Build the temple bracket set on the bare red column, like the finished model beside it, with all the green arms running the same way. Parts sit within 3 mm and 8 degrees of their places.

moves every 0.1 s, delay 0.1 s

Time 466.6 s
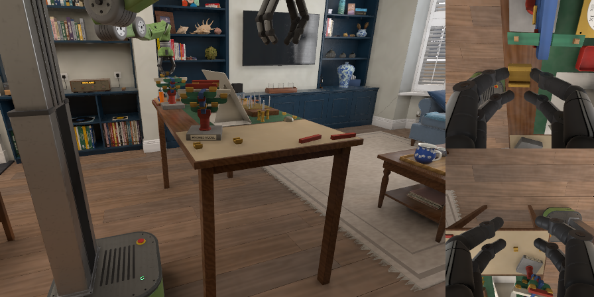C519 R540488430500600500407500463043t518470647i518529647m482529647r482471647e467447442 L411521684500600499594500534026t518520646i518479646m482487644r482512644e390462610

L494499508i500509498r500499500
Lt500495498i500507498m500499500r500502500
L500498499t500496499i500506499m500497501r500503501
L500499499501501500500t500497499i500505499m500496501r500504501
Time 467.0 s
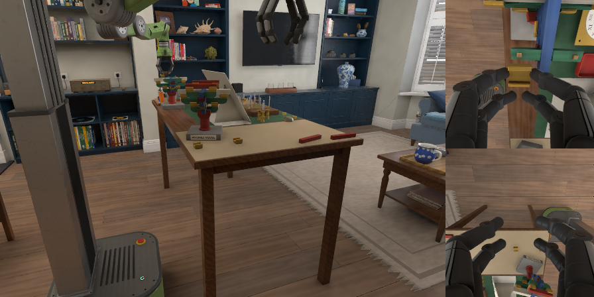C519 R540488430500600500407500463043t518470647i518529647m482529647r482471647e467447442 L409521686500600500594500534026t518520646i518478647m482487644r482512644e389461611

hold
Lm500498501
Lt500496499i500507498m500500501
Lt500495499i500508498m500502500r500498500
L499499497m500503499r500498499
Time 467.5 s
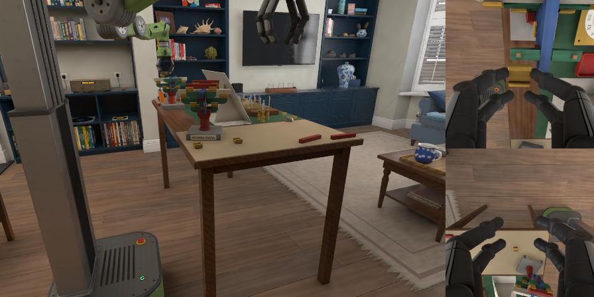C519 R540488430500600500407500463043t518470647i518529647m482529647r482471647e467447442 L410521686500600501594499533027t518521646i518478647m482484645r482515645e389461611

L500499497m500502499
L500499497t500496499i500506498m500499500r500501500
Lt500497499i500505499m500497501r500503501e502507502
Re502499500 Li500504499e501508502
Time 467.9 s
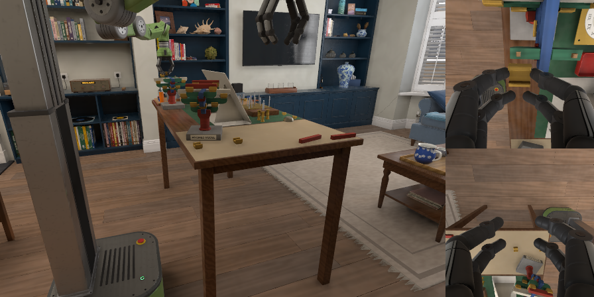C519 R540488430500600500407500463043t518470647i518529647m482529647r482471647e467447442 L410521686500600501594499533027t518521647i518479647m482486645r482513644e389462611

Lt500498499i500503499m500497501r500503501
L498501502
L495503508
L493507509t500495499i500506499m500502500r500498500
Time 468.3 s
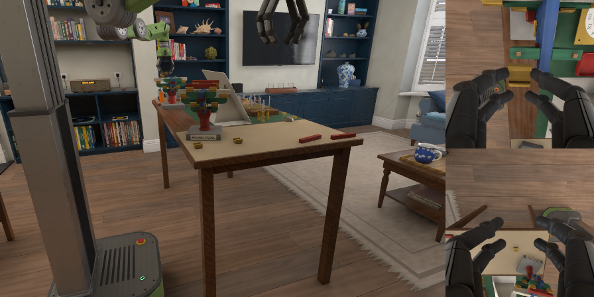C519 R540488430500600500407500463043t518470647i518529647m482529647r482471647e467447442 L409522687500600500594500533027t518521647i518478647m482483646r482516646e389463612

L494507508500499500500t500494498i500509497m500505498r500495498
L495506505t500493498i500510497
L497505503500500500500t500495499i500508498m500503499r500497499
L499505501i500507498m500499500r500501500
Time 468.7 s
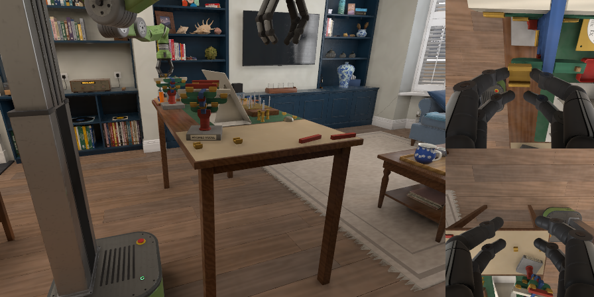C519 R540488430500600500407500463043t518470647i518529647m482529647r482471647e467447442 L407524690500600500594500534026t518520647i518479647m482487645r482513644e389462615

L499503500t500496499i500506498m500498501r500502501
L499502498t500497499i500505499m500497501r500503501
Li500504499m500497501r500503501
Lt500498499i500503499m500497501r500503501
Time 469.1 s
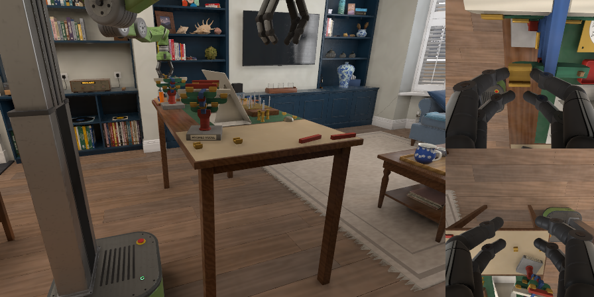C519 R540488430500600500407500463043t518470647i518529647m482529647r482471647e467447442 L407527691500600500594500534027t518521647i518479647m482486645r482514645e389463616

L499499499m500497501r500503501
hold
Lt500495499i500506499m500501500r500498500
Lt500498499i500503499r500499499
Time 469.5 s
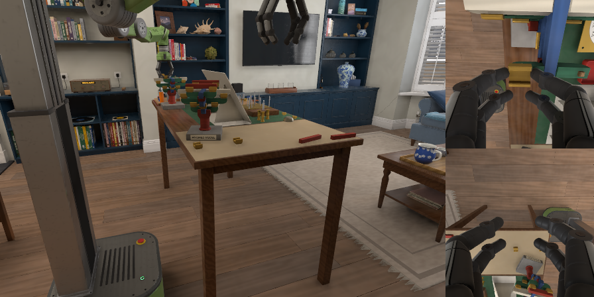C519 R540488430500600500407500463043t518470647i518529647m482529647r482471647e467447442 L407527691500600500594500534027t518521647i518478647m482483646r482517646e389463616

Lt500501500i500500501m500501500r500499500
Li500499500m500499500r500502500
Lt500502500i500498500m500497500r500503500
Lt500502500i500497499m500496500r500504500
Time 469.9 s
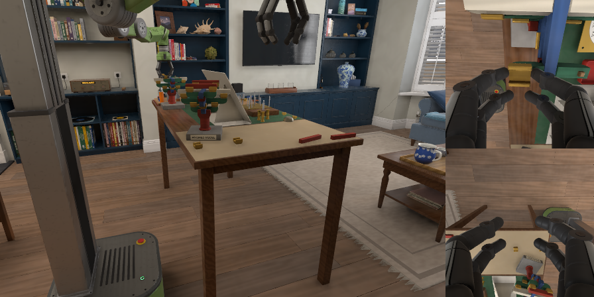C519 R540488430500600500407500463043t518470647i518529647m482529647r482471647e467447442 L407527691500600500594500534029t518522647i518477647m482483646r482516645e389463616

Lt500503500i500497500m500496500r500504500
Lt500507500i500493500m500490500r500510501
Lt500506500i500495500r500510501
Lt500504500m500492501
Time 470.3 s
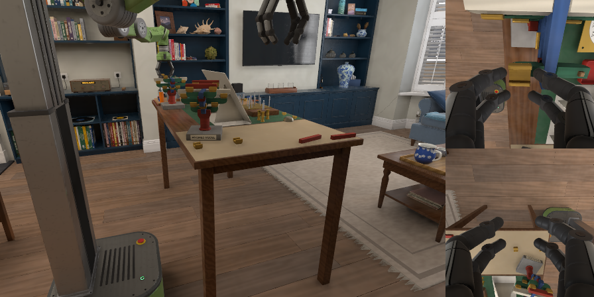C519 R540488430500600500407500463043t518470647i518529647m482529647r482471647e467447442 L407527691500600500594500534041t518529647i518472647m482475646r482525646e389463616

hold
hold
Lm500499500r500501500
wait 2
L502491494500501500500
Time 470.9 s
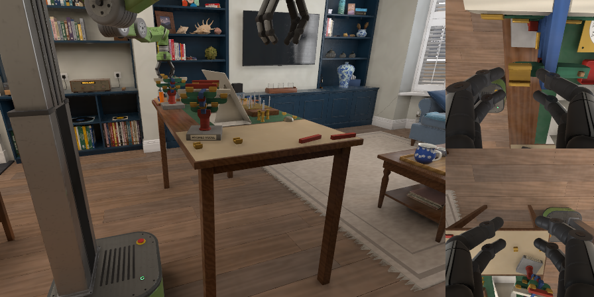C519 R540488430500600500407500463043t518470647i518529647m482529647r482471647e467447442 L407527691500600500594500534044t518530647i518470647m482471647r482529646e389463616

L505483487500502500500
L511480474500504500500
L517481462500506500500t500499500i500501500m500501500r500499500
L522484452500507500500
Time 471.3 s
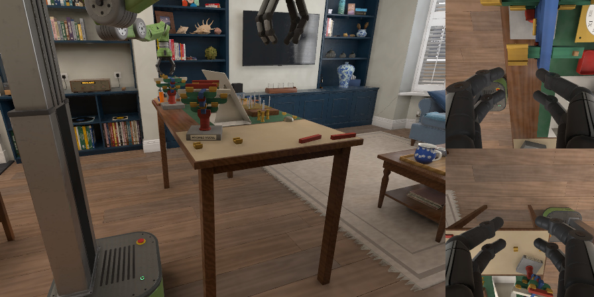C519 R540488430500600500407500463043t518470647i518529647m482529647r482471647e467447442 L411520683500600500596500529044t518530647i518470647m482471647r482529646e389464611

L526488447499508500500
L529492446499509501500
L531495447499510501500
L533498448498510500500
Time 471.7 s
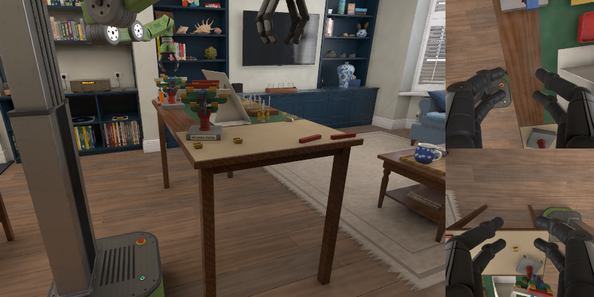C519 R540488429500600500407500463043t518470647i518529647m482529647r482471647e467447442 L423516658500600501599500515042t518529647i518471647m482471647r482528646e392469589

L534500450498510500500
L535501451499510500500
L536501451499510500500
L536501451499510500500
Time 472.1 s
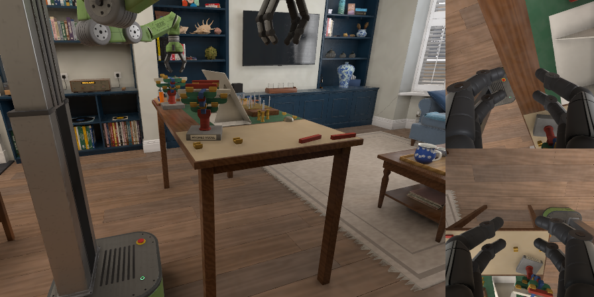C519 R540488429500600500407500463043t518470647i518529647m482529647r482471647e467447442 L438516636500600501600500501042t518529647i518471647m482471647r482528646e393471575

L537501452499510500500
L537501452499510499500
L536501452499510499500
L535500452499510500500
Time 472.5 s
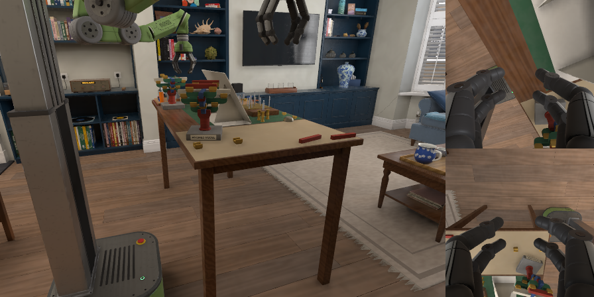C519 R540488429500600500407500463043t518470647i518529647m482529647r482471647e467447442 L453516615500600501599500486042t518529647i518471647m482471647r482528646e396473566

L535499451499510500500
L533498450499510499500
L530498449499510499500
L527498447499510500500
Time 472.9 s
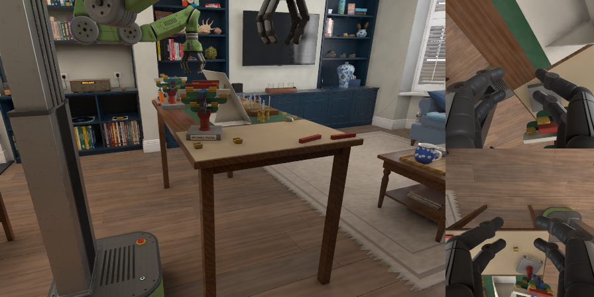C519 R540488429500600500407500463043t518470647i518529647m482529647r482471647e467447442 L467516592499600501596501471042t518529647i518471647m482471647r482528646e400473560

L525497446499510500500
L522497445499510499500
L518498444499511499500
L514498443499511499500
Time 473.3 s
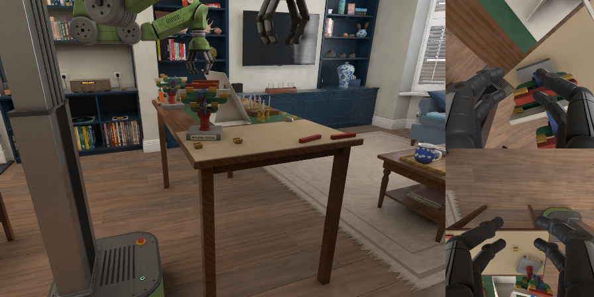C519 R540488429500600500407500463043t518470647i518529647m482529647r482471647e467447442 L476515568499600501590501456042t518529647i518471647m482471647r482528646e403473553

L511497442499510500500
L508496442499510500500
L505496441499510499500
L501496441499510499500
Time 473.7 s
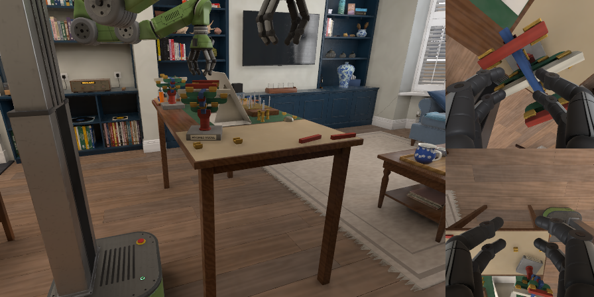C519 R540488429500600500407500463043t518470647i518529647m482529647r482471647e467447442 L479513542500600501582501443042t518529647i518471647m482471647r482528646e405472545

L499495441499510500500
L496497442499510500500
L494500442499511500500
L492505447499511500500
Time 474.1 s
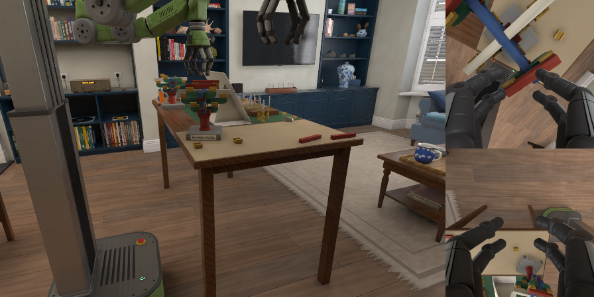C519 R540488429500600500407500463043t518470647i518529647m482529647r482471647e467447442 L478513519499600501574501432042t518529647i518471647m482471647r482528646e406472539

L492512454499510500500
L493520464499509499500
L494528472499508499500
L494537480499508500500
